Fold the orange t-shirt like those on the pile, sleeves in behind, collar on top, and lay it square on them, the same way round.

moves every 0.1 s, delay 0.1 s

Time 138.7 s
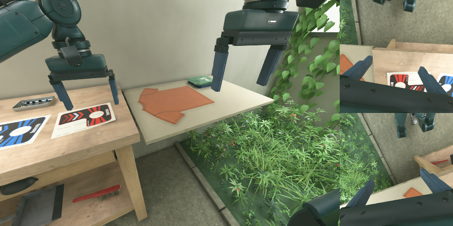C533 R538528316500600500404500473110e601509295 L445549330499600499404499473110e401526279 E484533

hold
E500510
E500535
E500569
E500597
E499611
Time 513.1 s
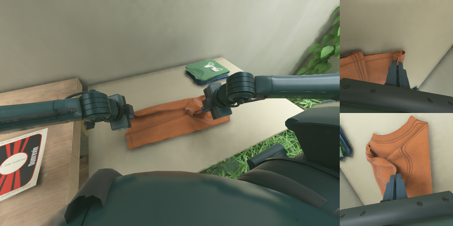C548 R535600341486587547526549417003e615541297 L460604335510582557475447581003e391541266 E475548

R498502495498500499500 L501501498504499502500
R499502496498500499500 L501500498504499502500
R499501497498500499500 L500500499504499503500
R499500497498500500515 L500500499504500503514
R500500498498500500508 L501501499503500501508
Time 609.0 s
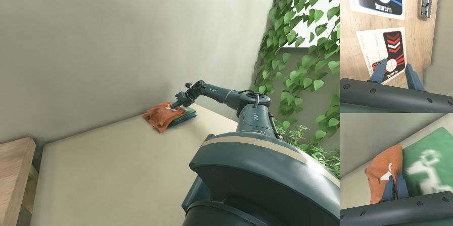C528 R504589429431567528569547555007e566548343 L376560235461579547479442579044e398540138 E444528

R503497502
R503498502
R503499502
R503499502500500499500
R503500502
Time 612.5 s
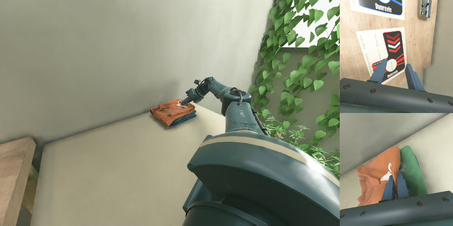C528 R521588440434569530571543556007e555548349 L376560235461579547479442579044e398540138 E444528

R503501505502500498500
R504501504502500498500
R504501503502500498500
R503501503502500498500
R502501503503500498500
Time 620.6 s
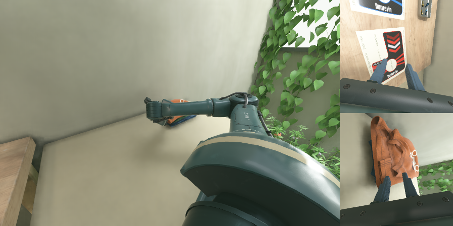C528 R503584401531549581539415536029e560550346 L376559235461579547479442579044e398540138 E444528

R504505507
R504505506
R503504505
R502503504
R502503503
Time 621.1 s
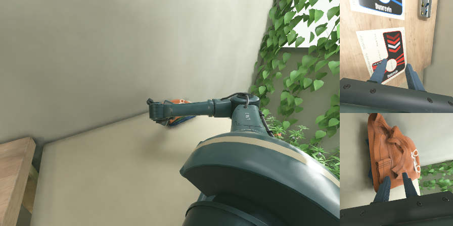C528 R505586404531549581539415536029e561550346 L376559235461579547479442579044e398540138 E444528

R501503502
R502502502
R502502504
R503502505
R504502505
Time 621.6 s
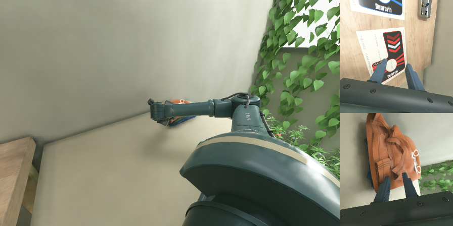C528 R506587406531549582539415536029e562550346 L376560235461579547479442579044e398540138 E444528

R504502506
R505502507
R505501506
hold
R502502502
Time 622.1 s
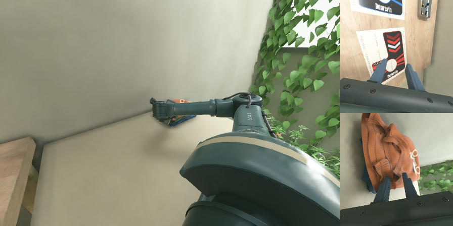C528 R508587408531549581539415536029e563550345 L376560235461579547479442579044e398540138 E444528

hold
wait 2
R499502499
R497502496
R496502495
R496501494
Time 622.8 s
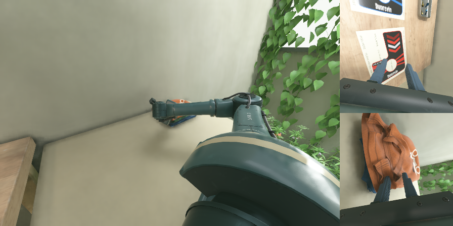C528 R507587408531549582539415536028e562550345 L376559235461579547479442579044e398540138 E444528

R496501494
R496501495
R496500496
R496498496
R497495496
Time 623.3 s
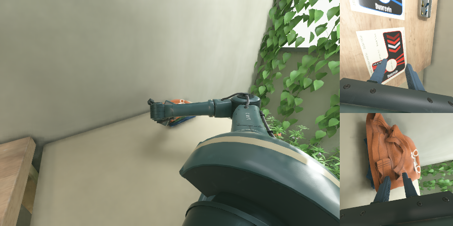C528 R505587405531549582539415536029e562550346 L376559235461579547479442579044e398540138 E444528

R498493497499500500500
R499493499495500502500
R500495499490500504500
R500497499488501506500
R499497499487500506503
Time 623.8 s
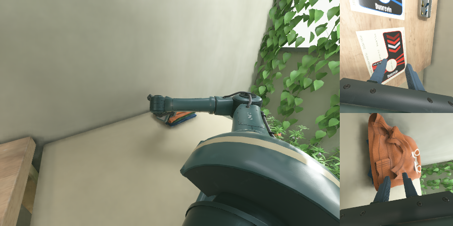C528 R505584404529558576542421545029e562549346 L376559235461579547479442579044e398540138 E444528

R499497500487500505500
R501497500488500505500
R500497500488500506500
R500497500488500506500
R500497501487500506500
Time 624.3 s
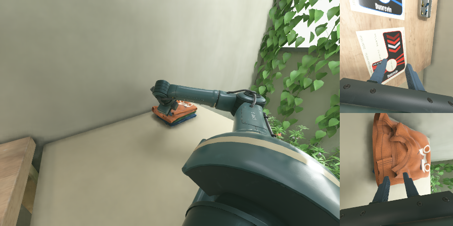C528 R504582404520579558551441563032e563548345 L376559235461579547479442579044e398540138 E444528

R501497502487500505500
R501496502488500505500
R501497502488501505500
R501497503488501506500
R502497503488500506503
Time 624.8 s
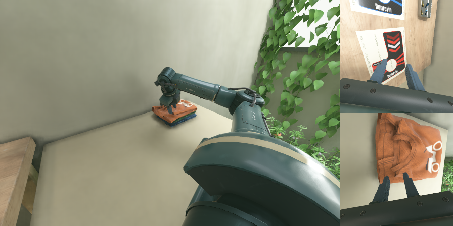C528 R505580404512591540556461573032e562547346 L376559235461579547479442579044e398540138 E444528

R503496504488500505500
R502496504488500505500
R501498503
R500500501498500501500
R500500500
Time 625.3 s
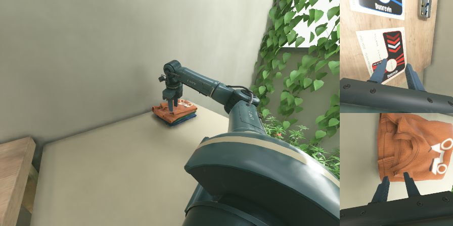C528 R506579406504597523558479579035e559547347 L376559235461579547479442579044e398540138 E444528

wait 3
R501506501499500500500
R502512502498500501500
R502513503497500501500
R501512502497500501500
R500511501498500502500
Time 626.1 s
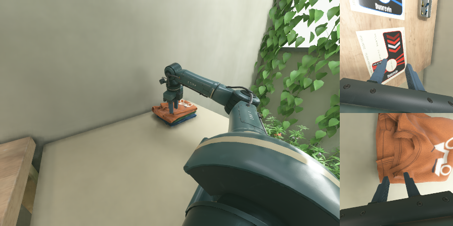C528 R506583407503598520558482579035e559548347 L376559235461579547479442579044e398540138 E444528

R501510501498500502500
R501508501498500501500
R500507501498500501500
R500506501497500501500
R500505500497500501500
